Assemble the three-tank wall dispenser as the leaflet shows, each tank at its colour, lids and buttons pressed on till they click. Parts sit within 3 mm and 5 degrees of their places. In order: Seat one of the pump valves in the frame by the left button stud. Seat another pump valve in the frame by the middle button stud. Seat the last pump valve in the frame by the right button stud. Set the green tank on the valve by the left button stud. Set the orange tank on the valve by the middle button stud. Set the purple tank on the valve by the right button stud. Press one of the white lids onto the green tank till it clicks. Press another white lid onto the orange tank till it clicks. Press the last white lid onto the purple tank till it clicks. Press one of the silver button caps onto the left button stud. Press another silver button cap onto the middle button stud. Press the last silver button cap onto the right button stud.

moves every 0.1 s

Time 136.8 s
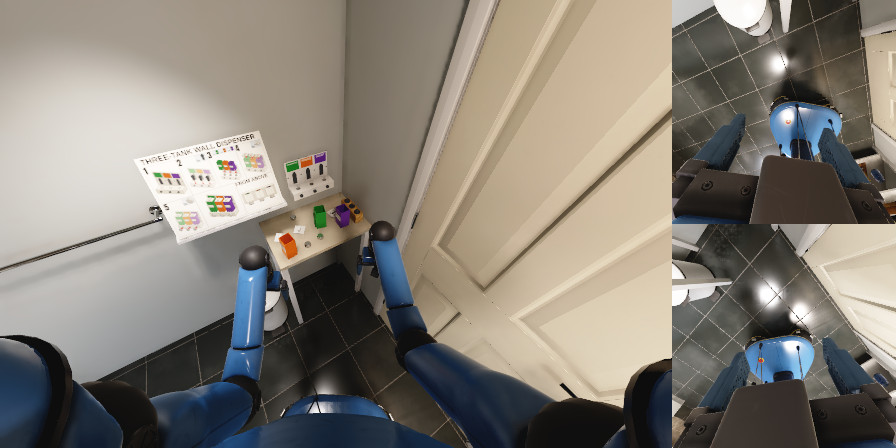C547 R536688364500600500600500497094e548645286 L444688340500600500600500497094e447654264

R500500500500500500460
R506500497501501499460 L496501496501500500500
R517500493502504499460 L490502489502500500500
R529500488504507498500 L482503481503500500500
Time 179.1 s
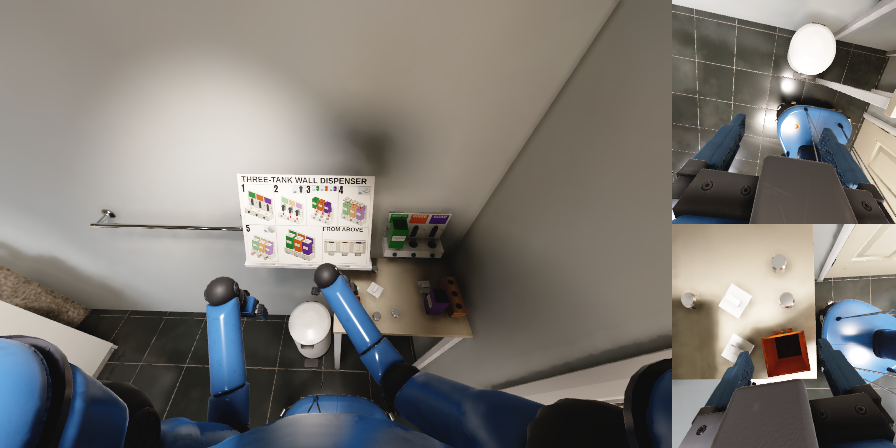C547 R518700339540591504511500401083e538650270 L428691324501599510600500497094e448655244

R500521500
R500512500
hold
hold
R500500499500500500493
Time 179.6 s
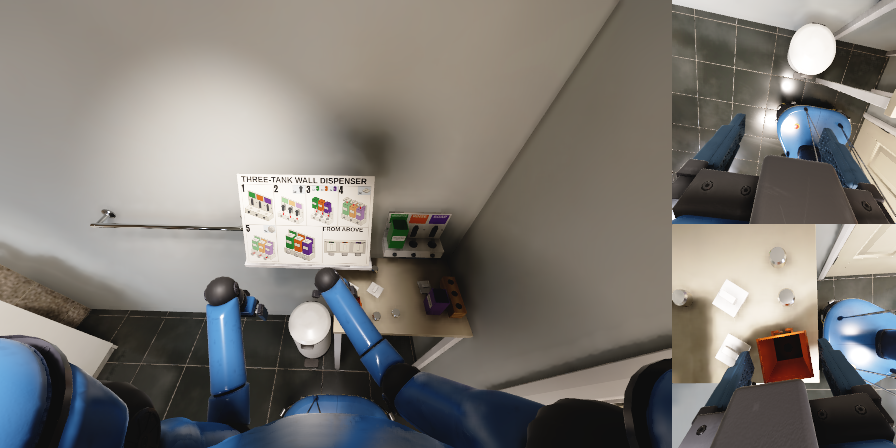C547 R518705339540591504511500401083e538650270 L428691324501599510600500497094e448655244

hold
hold
R500499500
R500499500500500500493
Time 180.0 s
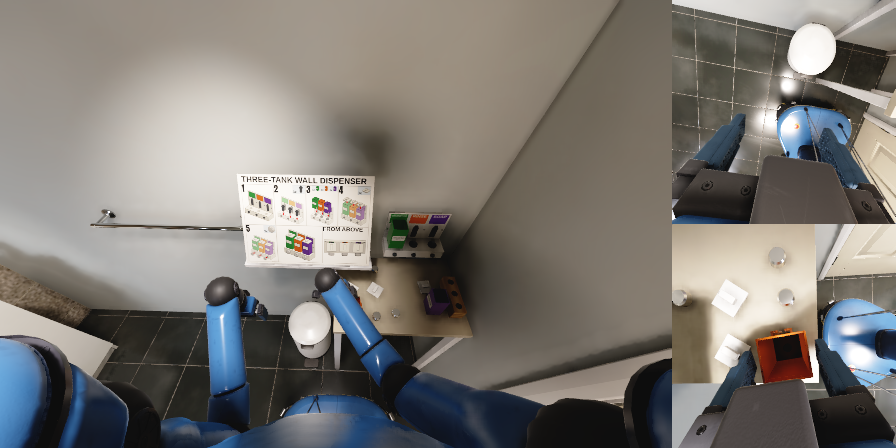C547 R518705339540591504511500401070e538650270 L428691324501599510600500497094e448655244

hold
R500500500500500500493
hold
R500500500500500500493
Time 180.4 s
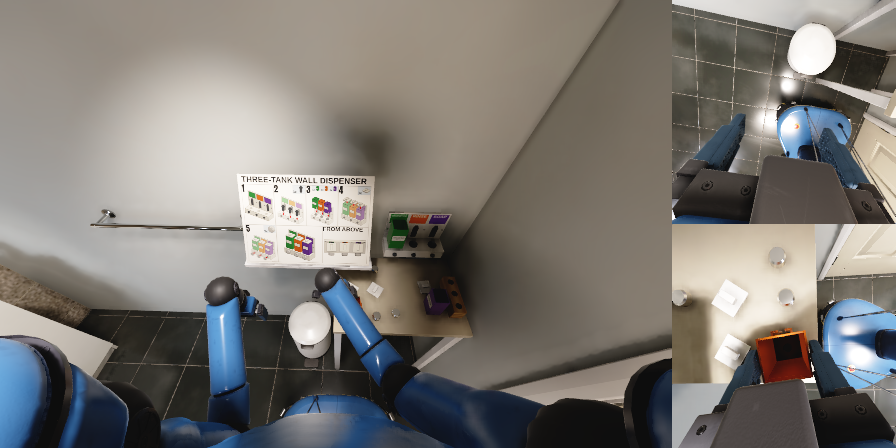C547 R518705339540591504511500401057e538650270 L428691324501599510600500497094e448655244

hold
R500499500500500500493
hold
R500498500501500500493
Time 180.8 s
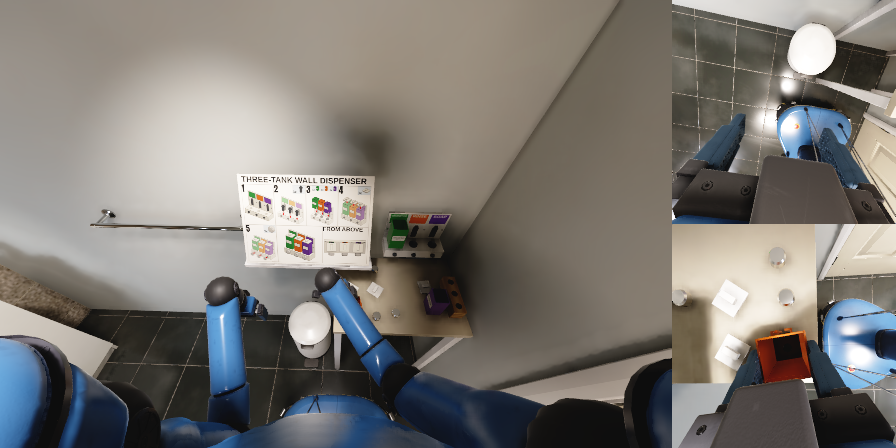C547 R518705339540591504511500401057e538650270 L428691324501599510600500497094e448655244

R500492500
R501485500500498501500
R506483499500493502500
R514484498501488502500
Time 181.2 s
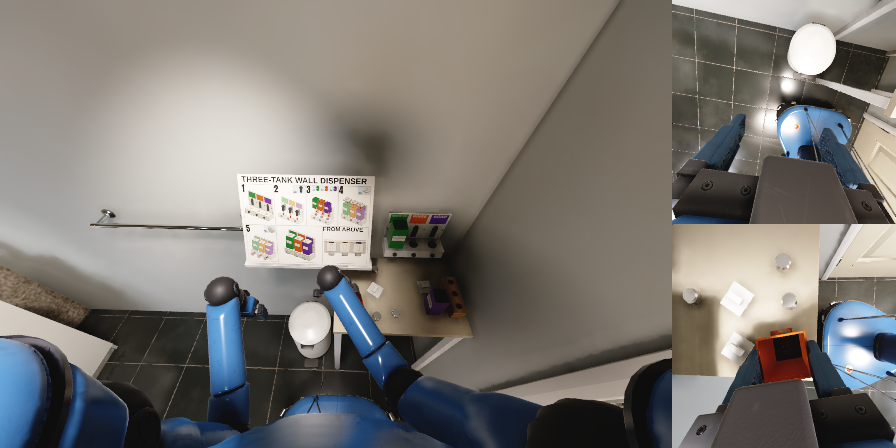C547 R520699338538592508519501402057e540651268 L429692324501599510600500497094e449655244

R522483499501485503500
R528481501502483503500
R532479505502482502500
R534477509502482500500
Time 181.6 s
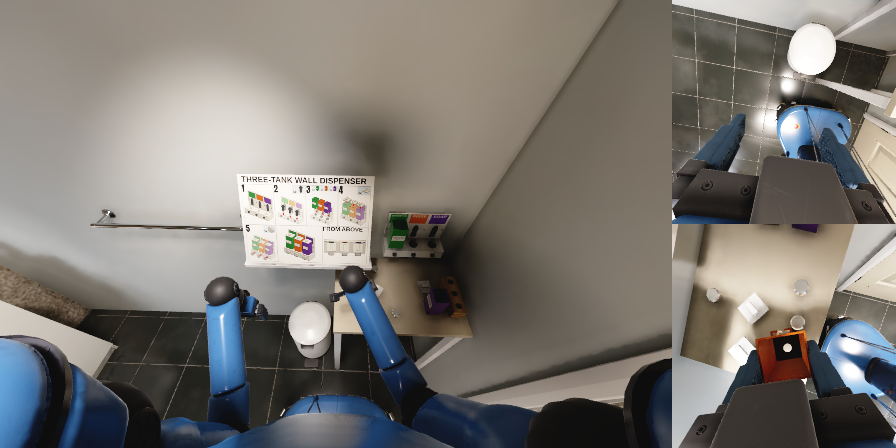C547 R532690340530593520544505410057e547654259 L428691324501599510600500497094e448655244

R535476513502483500500
R535475516501483499500
R536474520501482498500
R535473523501482498500
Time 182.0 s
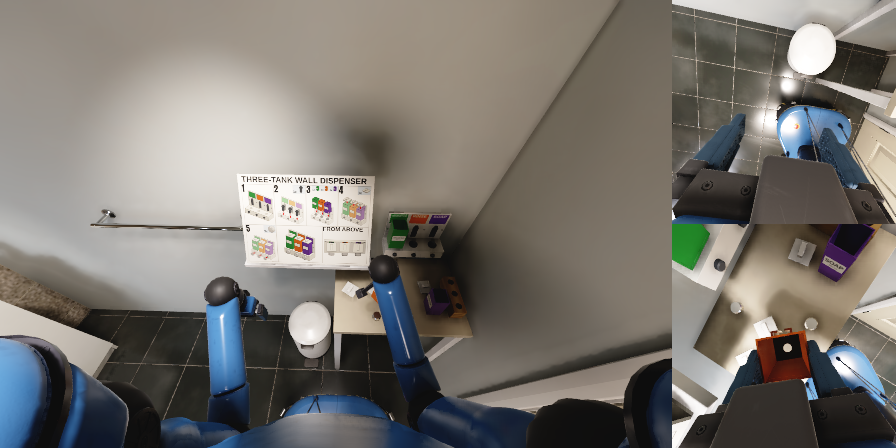C547 R548679348524593529566506425057e551654258 L428691324501599510600500497094e448655244

R535472525501483497500
R534472526500484497500
R532472528500484496500
R530473530500484496500
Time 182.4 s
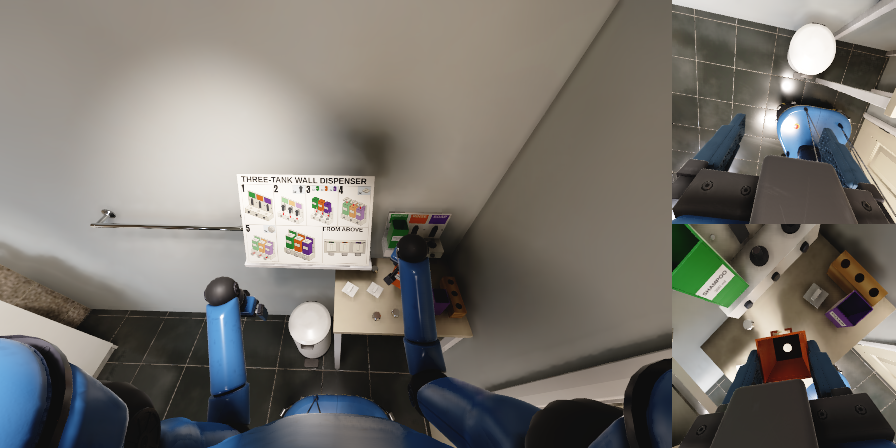C547 R563666360520592535583503445057e554652268 L428691324501599510600500497094e448655244

R528473531500485496500
R527472532499485496500
R525472534499484496500
R522472536500484496500
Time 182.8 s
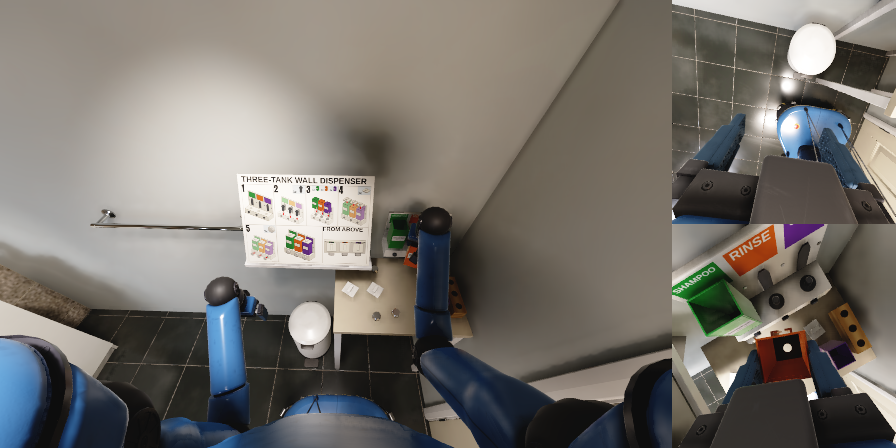C547 R574654375517591538594497466057e558646284 L428691324501599510600500497094e448655244

R518471537500484497500
R515471536500484500500
R511473533500485502500
R507477528500487503500
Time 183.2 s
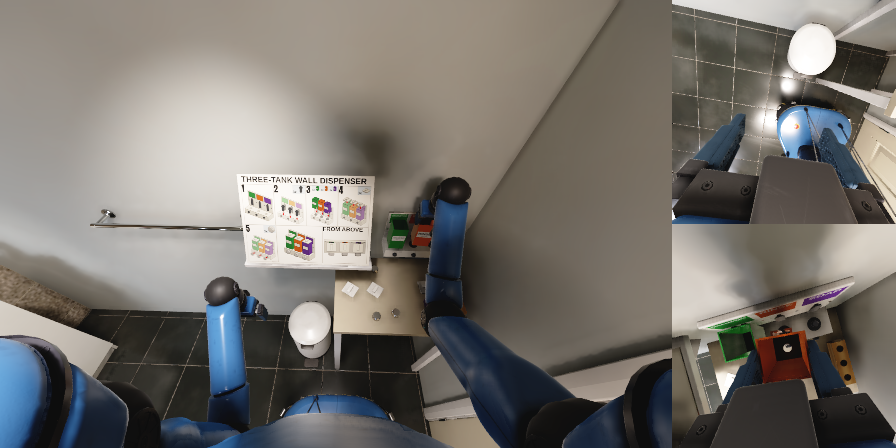C547 R581642390507591540599497489057e564635300 L428692324501599510600500497094e448655244

R504482520500491503500
R503488512500495502500
R501494506501498501500
hold
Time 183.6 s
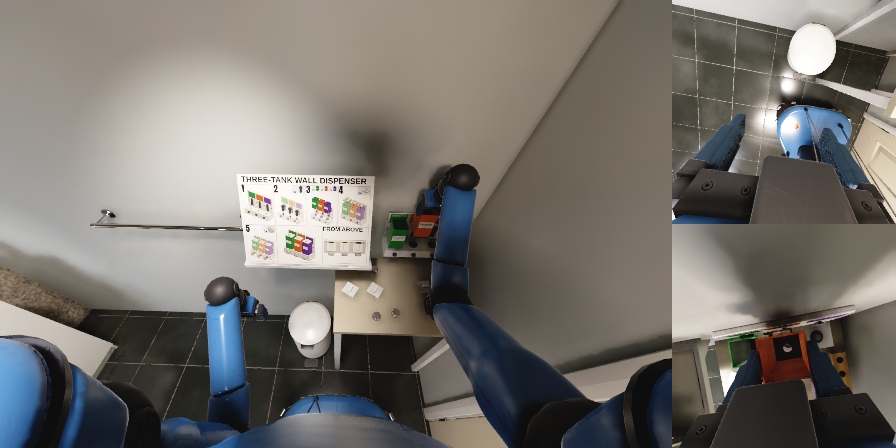C547 R582638395501591541600500496057e568629307 L428691324501599510600500497094e448655244

hold
R500499499500500500500
hold
R500502502
R500506507
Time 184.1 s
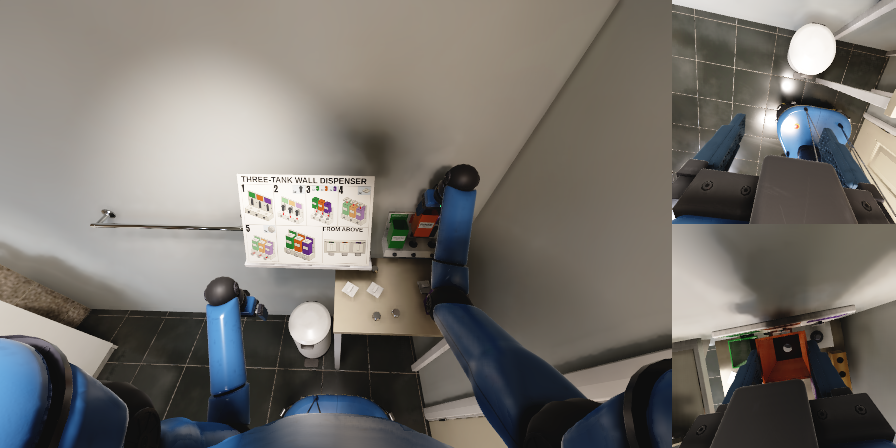C547 R582639396501591541600500496057e568629307 L428691324501599510600500497094e448655244

R500511508499499500500
R499516504
R499521501
R500525500
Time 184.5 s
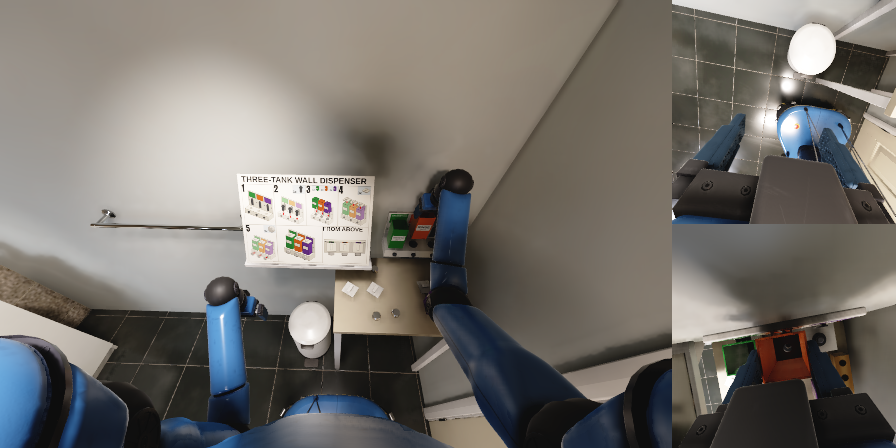C547 R581646398501592540600500497057e567630306 L428691324501599510600500497094e448655244

R500528500
R500528499
R500524499
R500517499
